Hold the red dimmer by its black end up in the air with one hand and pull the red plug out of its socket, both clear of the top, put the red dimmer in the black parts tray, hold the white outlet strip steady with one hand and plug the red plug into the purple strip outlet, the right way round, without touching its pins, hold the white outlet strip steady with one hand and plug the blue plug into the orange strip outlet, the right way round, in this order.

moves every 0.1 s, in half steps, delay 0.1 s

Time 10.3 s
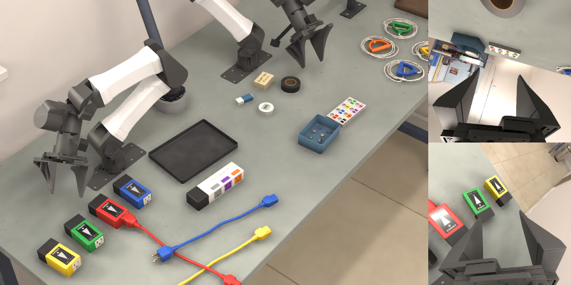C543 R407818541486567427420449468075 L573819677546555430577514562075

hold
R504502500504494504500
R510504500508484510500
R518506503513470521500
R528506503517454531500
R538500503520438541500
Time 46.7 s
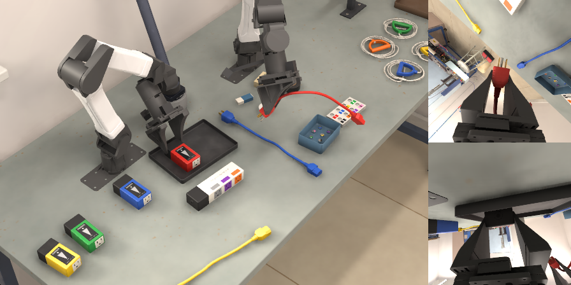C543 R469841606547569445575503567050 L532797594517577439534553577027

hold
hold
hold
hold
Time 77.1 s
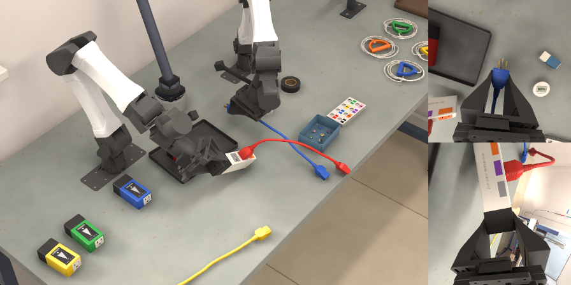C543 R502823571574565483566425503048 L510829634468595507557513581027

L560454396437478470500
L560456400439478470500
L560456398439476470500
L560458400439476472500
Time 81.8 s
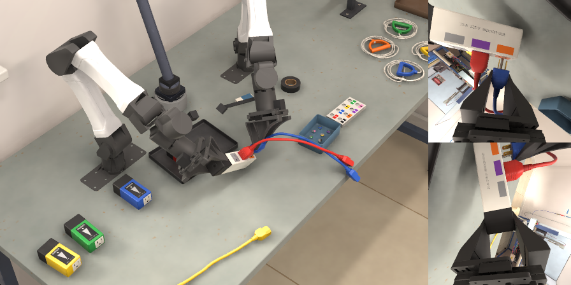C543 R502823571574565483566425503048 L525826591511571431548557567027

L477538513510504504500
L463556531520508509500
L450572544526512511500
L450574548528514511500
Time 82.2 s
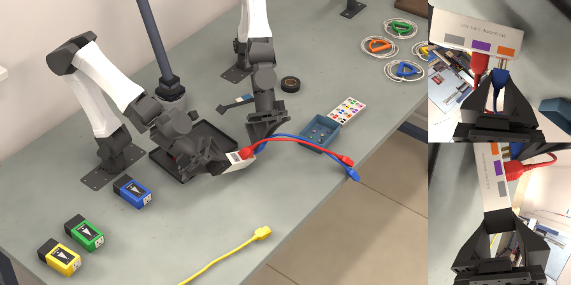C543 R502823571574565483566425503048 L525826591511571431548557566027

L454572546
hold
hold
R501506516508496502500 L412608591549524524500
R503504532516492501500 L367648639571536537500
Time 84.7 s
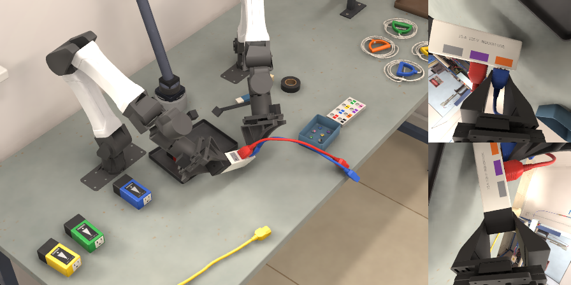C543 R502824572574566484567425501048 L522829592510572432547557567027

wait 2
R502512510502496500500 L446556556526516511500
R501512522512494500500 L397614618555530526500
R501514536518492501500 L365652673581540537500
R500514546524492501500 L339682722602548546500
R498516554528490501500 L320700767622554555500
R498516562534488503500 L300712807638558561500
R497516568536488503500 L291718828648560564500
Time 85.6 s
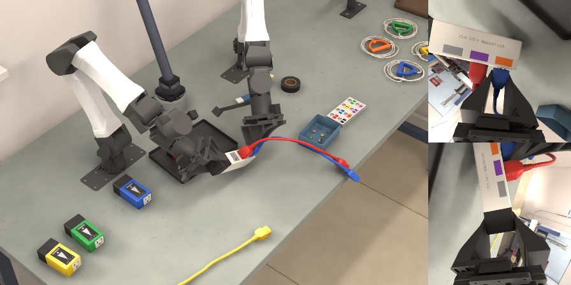C543 R502824572574565485566425501048 L520830593507573432548557567027

R495518570538488503500 L287718842654562566500
L289720848656562566500
L291714846
R495518566534488503500 L299716833648558560500
R496520560530488503500 L310714805636556553500
R498520546522490503500 L337686736609548540500
R497520532514492503500 L370648659577538527500
R493522518506494506500 L414600591547524516500
R486526505500496510500 L461546529520510505500
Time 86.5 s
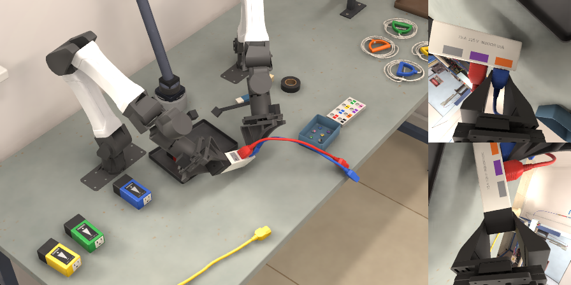C543 R502824573574565485566425501048 L519833594507575434548555568027

R474542501495496518500 L498498492498500498500
R460558498493496526500 L525470471484492493500
R460560500 L531458469482490493500
R466558501495498524500 L527456471
R482534499496498512500 L515474483490496498500
R496512496494498502500 L500490494496502500500
R500506494494498500500 L492496498498504500500
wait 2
L496496496498502500510
L498496496498502500506
hold
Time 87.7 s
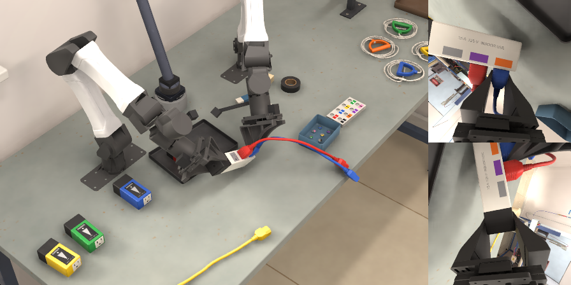C543 R502824572574565484566425501048 L522830592510572432547557567036

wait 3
L496494504500500500500
L495492518502500500500
R498502496 L495484536506498500500
R498488496 L492472554508498500500
R500470500498498498500 L493456576510502500503
R504448506506498492500 L496438596510506500500
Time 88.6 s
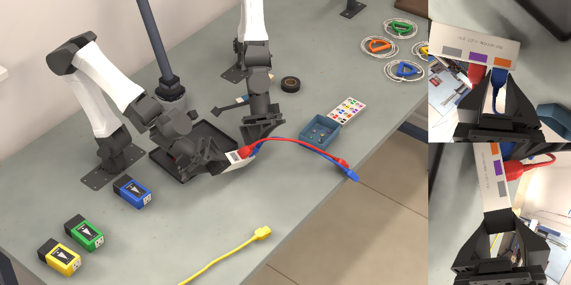C543 R502824572574565484566425501048 L522829593511573432547556568033

R508436506514500493500 L510428608510508500509
R512432504524502493500 L528422615508508502500
R514434499534506493500 L542416612506506500506
R516442493544510494500 L558406600500502500500
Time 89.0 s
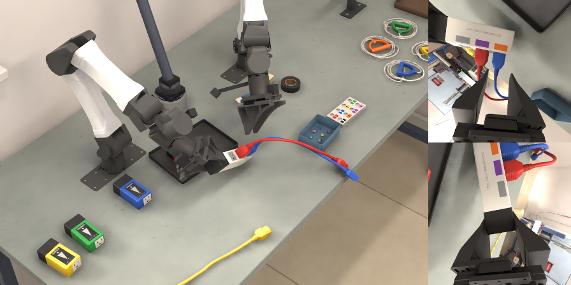C543 R500823572571569486569428498048 L522818602510572432548557567042

R514456489554512498500 L555410586498500498500
R506474488560514502500 L541424570496502500500
R500484490564516504500 L524444551498504500500
R498486490564516506500 L511460530
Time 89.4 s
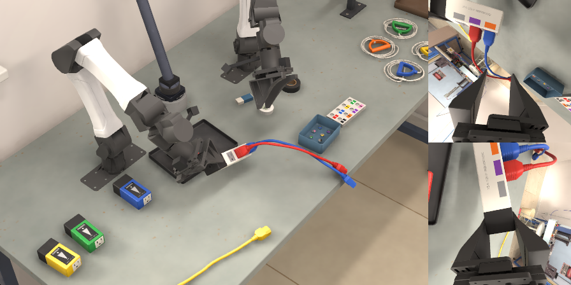C543 R499823570565576495573435479048 L532805614512570430547558567048

R498486492564516506500 L501472518498506500503
R500486490564516504500 L498478510
R500486490564518504500
R498490490566518505500
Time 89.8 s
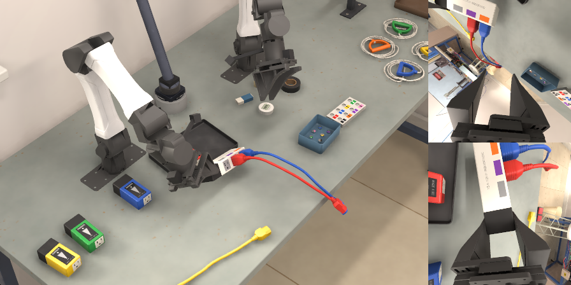C543 R495827567557582506576449460048 L533803616511571431547558567051

R498492492566520505500
R500492492566520505500
R502492488564520504500
R503492484562522504500
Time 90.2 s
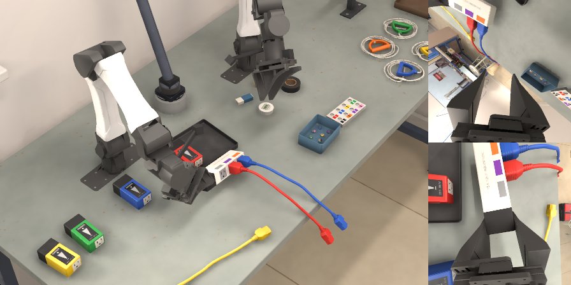C543 R492831565550584521576469442048 L533803617511571430547558566051

R505496480556520502500
R505504476548520502500
R503516482540516500500
R500530494530514501500
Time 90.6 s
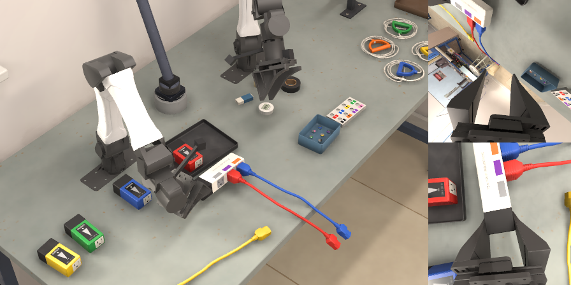C543 R490835562546582535572489431048 L533803617511571430547558566051

R498538502522510503500
R498538504514508505500
R498534506510506504500
R496530506
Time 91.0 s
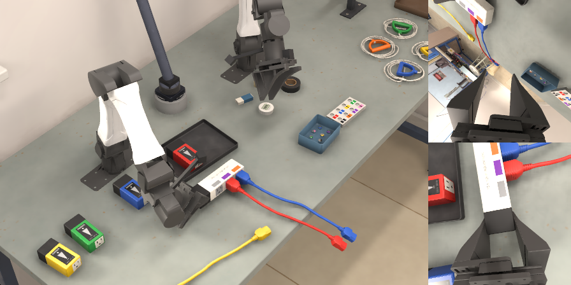C543 R489841562544580541570499428048 L533803617511571430547558566051

R496522504
hold
hold
hold
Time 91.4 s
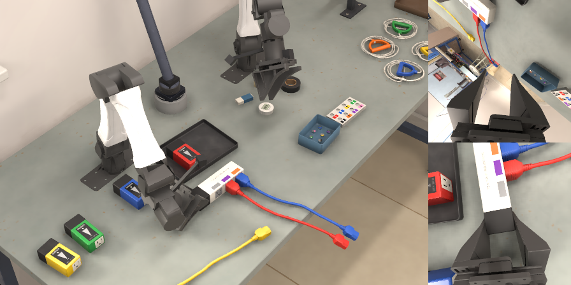C543 R489843562543580541569500428048 L533803617511571430547558566051

R498514504
hold
hold
hold
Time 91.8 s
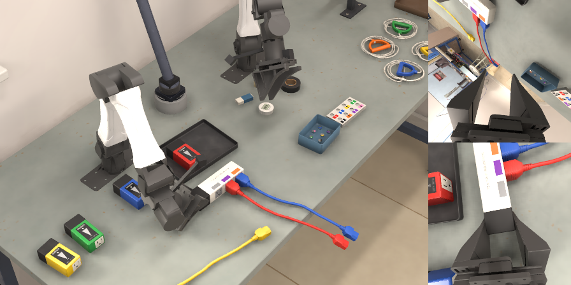C543 R489843562544580541569500428048 L533803617511571430547558566051

hold
R498514504506504502518
hold
hold
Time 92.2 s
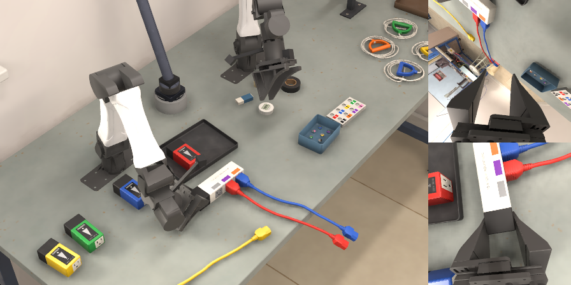C543 R489843562544580542569500428061 L533803617511571430547558566051

hold
R496496502504502502500
R490472504502498502500
R484448503500496502500
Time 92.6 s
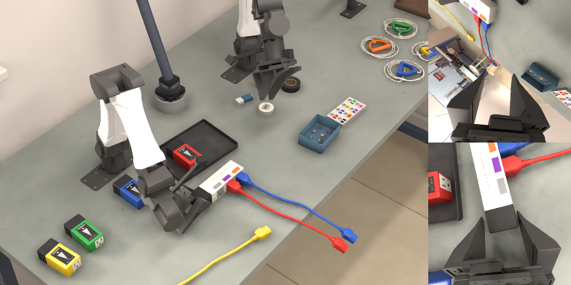C543 R488844562543580542569501428066 L533803617511571430547558566051

R476422501498494504500
R468398495
R458382492494494500500
R450384494496496500500
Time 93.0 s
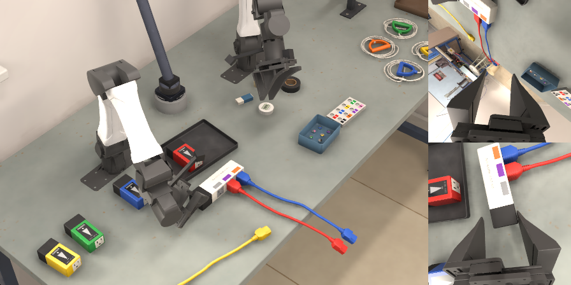C543 R487836562543580542570501428066 L533803617511571430547558566051

R444390500498498502500
R446404502498498502500
R456420502496498500500
R468440503496498500500
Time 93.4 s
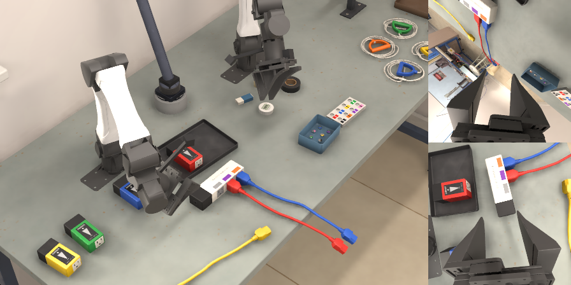C543 R481823560544581540569498428066 L533803617511571430547558566051

R478460505
hold
R490484502
hold
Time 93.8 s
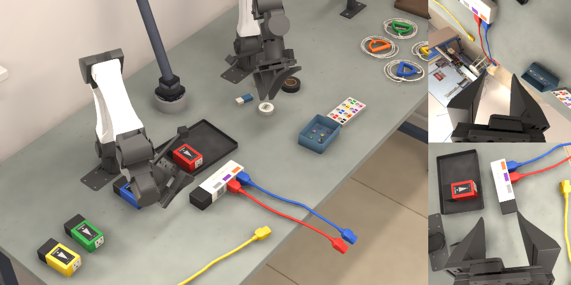C543 R479818561544580541569499428066 L533803617511571430547558566051

hold
hold
hold
hold
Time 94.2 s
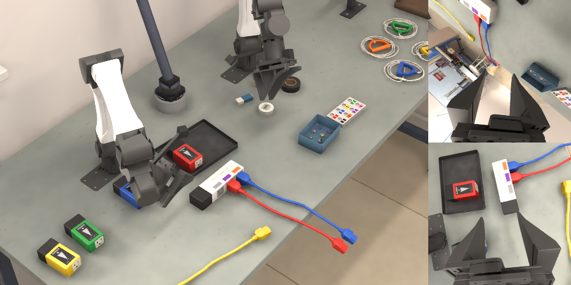C543 R478818561543580541570499428066 L533803617511571430547558566051

hold
hold
hold
hold
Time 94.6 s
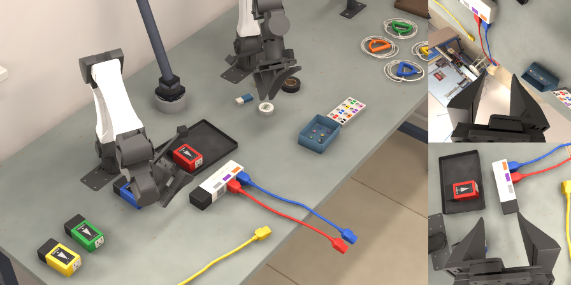C543 R478818561543580541570499428066 L533803617511571430547558566051

done
